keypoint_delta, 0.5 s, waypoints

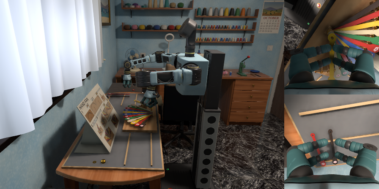R -130 561 1800, 0 100 -4, -16 -4 -99, 13, tips 19 -15 109, 19 15 109, -19 15 109, -19 -15 109. L 50 576 1375, -11 99 -9, -78 -14 -61, 1, tips 19 9 108, 19 -8 108, -19 -9 108, -19 10 108. Base. Camera 662, 0 32 95, 100 -1 0

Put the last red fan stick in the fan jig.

R469554569496499508504501507t500500500i500500500m500500500r500500500 L499500500504501503497500497t500498499i500503498m500505498r500496498 B500500500
